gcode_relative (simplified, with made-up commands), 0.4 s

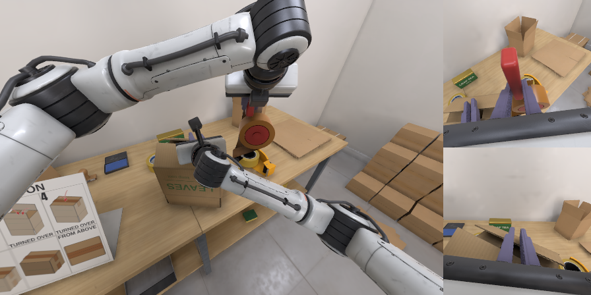R 593 133 285, 88 36 -30, 38 -93 0, 13. L 574 -48 413, 75 -1 -66, 0 -100 2, 22. Base. Camera 155 6 589, 78 5 -63, 7 -100 0

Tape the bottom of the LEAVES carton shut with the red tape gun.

T1 G91 G1 X4.2 Y0.4 Z-30.7 A0.0 B0.0 C0.0 S13.6
T2 G91 G1 X0.6 Y0.6 Z-28.5 A0.0 B0.0 C0.0 S0.0
